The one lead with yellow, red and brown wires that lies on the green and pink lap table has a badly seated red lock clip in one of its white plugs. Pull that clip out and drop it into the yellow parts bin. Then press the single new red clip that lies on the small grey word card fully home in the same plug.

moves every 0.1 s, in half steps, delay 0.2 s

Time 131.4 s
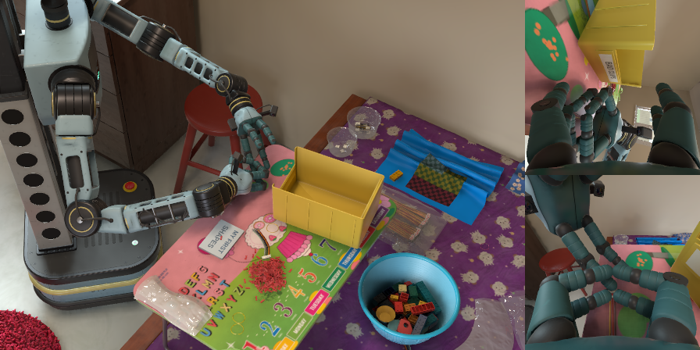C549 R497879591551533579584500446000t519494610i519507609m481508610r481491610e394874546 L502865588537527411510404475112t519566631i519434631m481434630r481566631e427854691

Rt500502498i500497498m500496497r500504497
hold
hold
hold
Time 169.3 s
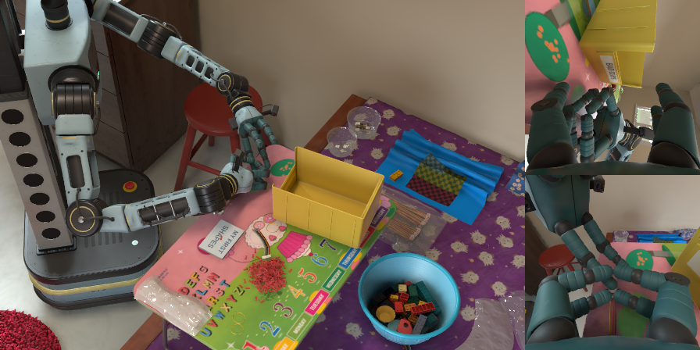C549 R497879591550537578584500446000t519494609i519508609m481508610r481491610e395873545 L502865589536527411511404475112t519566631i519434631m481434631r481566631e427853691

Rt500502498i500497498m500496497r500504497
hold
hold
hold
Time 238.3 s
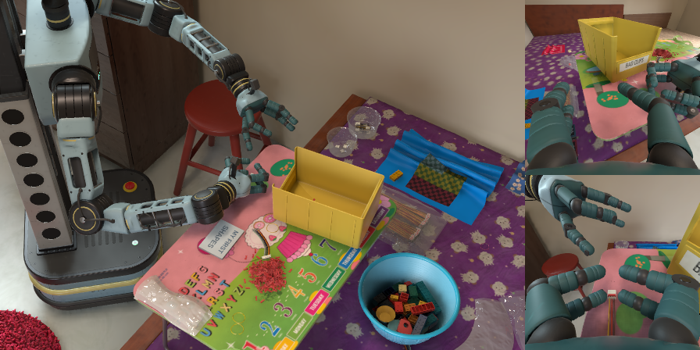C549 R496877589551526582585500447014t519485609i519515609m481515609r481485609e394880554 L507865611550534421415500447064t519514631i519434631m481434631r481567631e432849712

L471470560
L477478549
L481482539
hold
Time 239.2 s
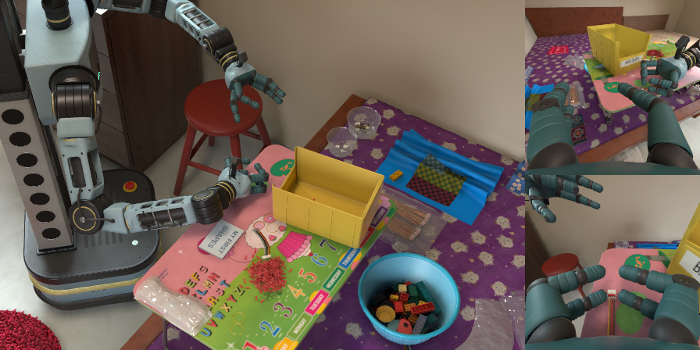C549 R496877589551526582585500447014t519485609i519515609m481515609r481485609e394880554 L500857626550534420415500447064t519514631i519434631m481434631r481567631e428849732

R498506504
R498506504497500503500
R498504504497500503500
hold
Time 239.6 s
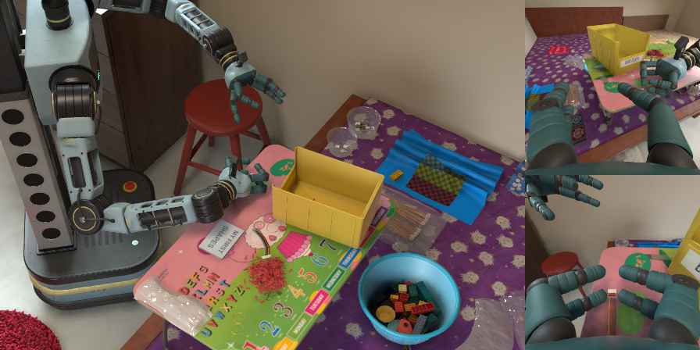C549 R496878589551528581585500447014t519485609i519515609m481515609r481485609e394880554 L500858626550534420415500447064t519514631i519434631m481434631r481567631e428849732

hold
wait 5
Rt500505500i500495500m500495500r500505500
hold
Rm500495500r500505500
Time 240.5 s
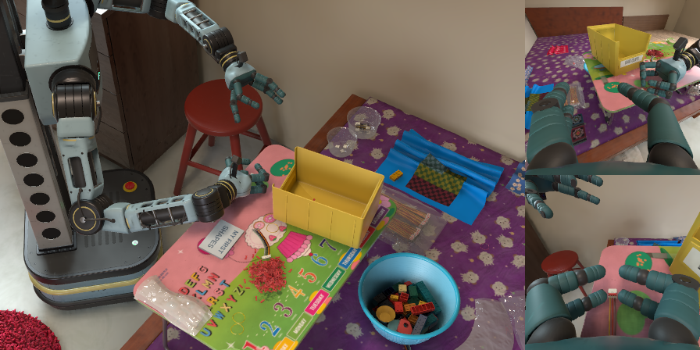C549 R496878590551529581585500447014t519485609i519515609m481514609r481485609e394880553 L500858626550534420415500447064t519514631i519434631m481434631r481567631e428849732

Rt500505500i500495500m500495500r500505500
Rt500505500i500495500m500495500r500505500
Rt500505500m500495500r500505500
Rt500499500i500500499m500499499r500501499
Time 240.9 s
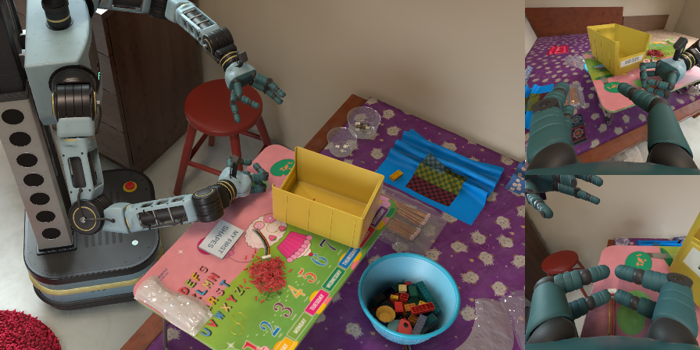C549 R496878590551529581585500447002t519491609i519509609m481509609r481491609e394880554 L500858626550534420415500447064t519514631i519434631m481434631r481567631e428849732

Rt500500499i500498498m500497497r500504497
Ri500499499r500503497
Rt500502498i500497498m500495496r500505496
Rt500503497i500495496m500493494r500507494
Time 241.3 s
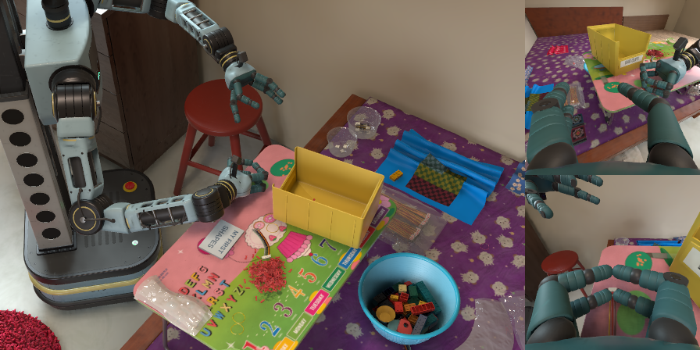C549 R496878590551529581585500447000t519493609i519507608m481508610r481491610e394880554 L500858626550534420415500447064t519514631i519434631m481434631r481567631e428849732

Rt500503498
R497496503t500500501i500500499m500497498r500503497
R497492503i500501501
R499490501
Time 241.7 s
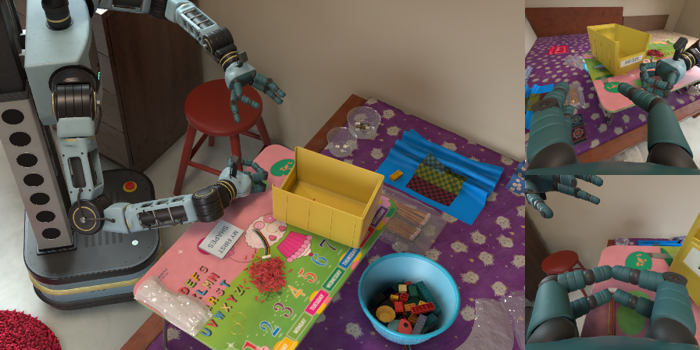C549 R496878590551529581585500447000t519494607i519506607m481508609r481491610e394880553 L500858626550534420415500447064t519514631i519434631m481434631r481567631e428849732

R497490500
R497492500t500501499i500498499m500496497r500504497
Rt500502498i500496497m500494496r500506496
Rt500503498i500495497m500493495r500507495
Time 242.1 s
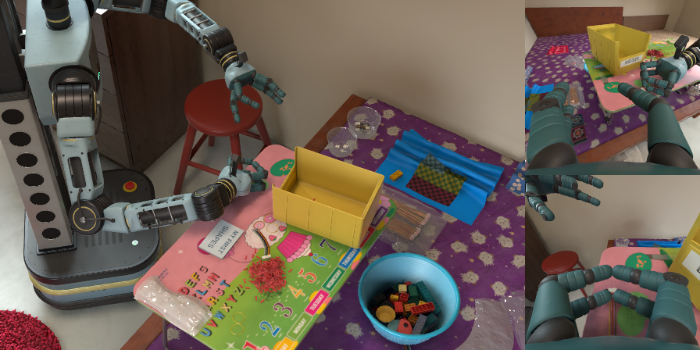C549 R496877590551529581585500447000t519493609i519507608m481508610r481491610e395880553 L500858626550534420415500447064t519514631i519434631m481434631r481567631e428849732

Rt500501499i500498498m500495496r500505496
Rt500499500i500501500m500497498r500503498
R499498501
R499500501
R499502501t500501499i500498499m500496497r500504497
R499506501t500503498i500496497m500494495r500506495
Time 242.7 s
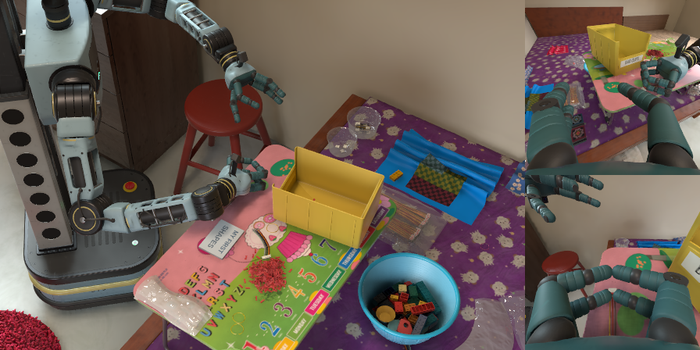C549 R496877590551529581585500447000t519492608i519507608m481508610r481491610e394880553 L500858626550534420415500447064t519514631i519434631m481434631r481567631e428849732

R499506501i500495497m500493495r500507495
R499506501t500502499i500498498m500495496r500505496
Rt500500501i500500501m500497498r500503498
hold
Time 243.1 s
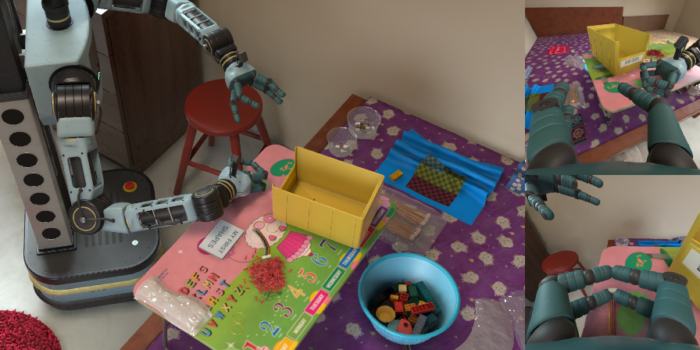C549 R496878590551529581585500447000t519494607i519506607m481508609r481491610e394880553 L500858626550534420415500447064t519514631i519434631m481434631r481567631e428849732

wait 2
Ri500500499
Rt500498500i500502500m500500499r500501499
Rt500494500i500506500m500504499r500496499
Rt500492501i500508501m500507500r500493500
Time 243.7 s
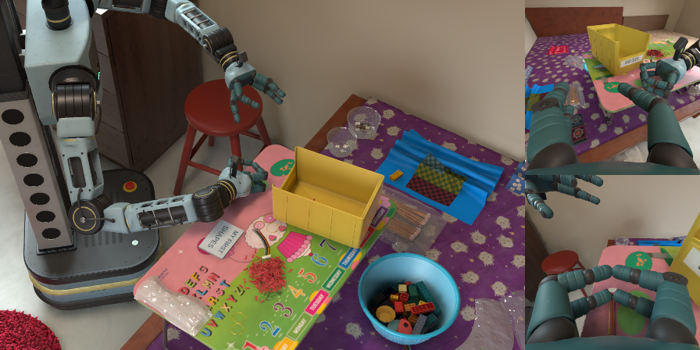C549 R496878590551529581585500447000t519493609i519507608m481508609r481491610e394880554 L500858626550534420415500447064t519514631i519434631m481434631r481567631e428849732

Rt500493500i500507501m500507500r500493500
Rt500496500
hold
hold
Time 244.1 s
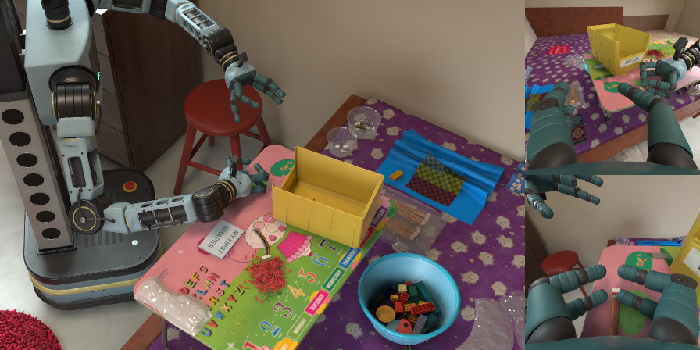C549 R496878590551529581585500447014t519485609i519515609m481515609r481485609e394880554 L500858626550534420415500447064t519514631i519434631m481434631r481567631e428849732

Ri500501500
hold
hold
R497474500t500493500i500507500m500507500r500493500 Lt500535501i500514500m500514500r500486500
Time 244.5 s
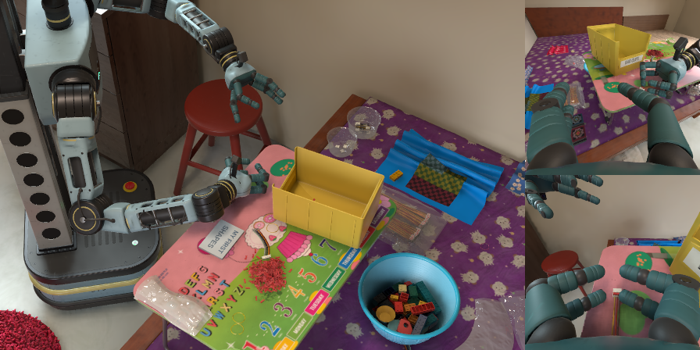C549 R496878590551529581585500447015t519484609i519516609m481516609r481484609e394880554 L500858626550534420415500447064t519514631i519434631m481434631r481567631e428849732

R496452498497500500500 Lt500550500i500502500m500502500r500497500
R493440495487500507500 Lt500547499i500498499m500498499r500502499
R489442494478500512500 Lm500493499r500507499
R485446489472500517500
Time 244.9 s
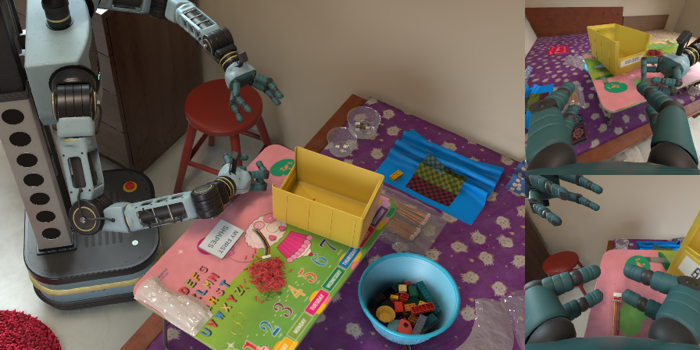C549 R496874589551530581585500447026t519478609i519521610m481521609r481479610e395879552 L500858626550534420415500447093t519550634i519441632m481440632r481560632e428849732

R482448489469500520500m500501500 Li500498500
R482452489469500520500
R482456492472500517500
R485462492475500515500
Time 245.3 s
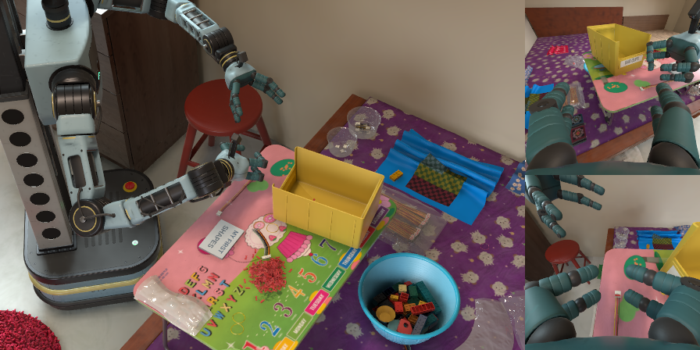C549 R493864587546551573585500447029t519477609i519523610m481523609r481477609e399868542 L500858626550534420415500447112t519567631i519434631m481434631r481566631e428849732

R486468494478500512500
R489474497483500511500
R492480497488500508500
R493488498
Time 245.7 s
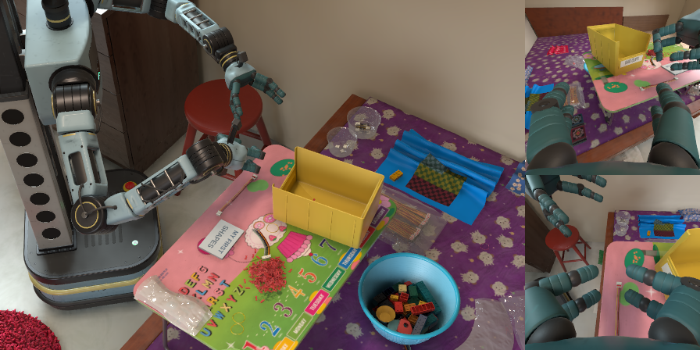C549 R491858585541564565584500446029t519477609i519523610m481523609r481477609e403860537 L500858626550534420415500447112t519567631i519434631m481434631r481566631e428849732

hold
hold
hold
R499498501
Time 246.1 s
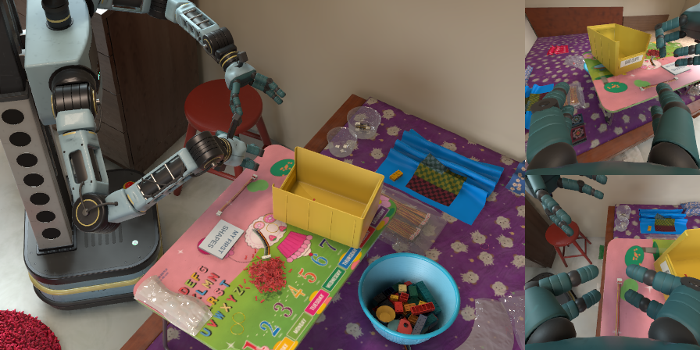C549 R490857585540567563584500446029t519477609i519523610m481523609r481477609e403858536 L500858626550534420415500447112t519567631i519434631m481434631r481566631e428849732

hold
hold
hold
hold
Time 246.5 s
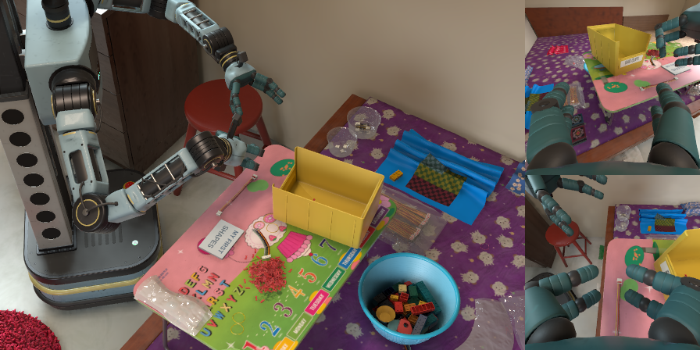C549 R490857585540567563585500447029t519477609i519523610m481523609r481477609e403858536 L500858626550534420415500447112t519567631i519434631m481434631r481566631e428849732

hold
hold
hold
hold
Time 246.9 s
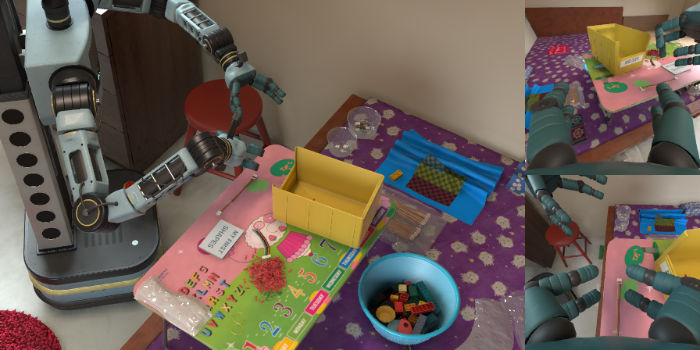C549 R490857585540566563585500447029t519477609i519523610m481523609r481477609e403858536 L500858626550534420415500447112t519567631i519434631m481434631r481566631e428849732

done
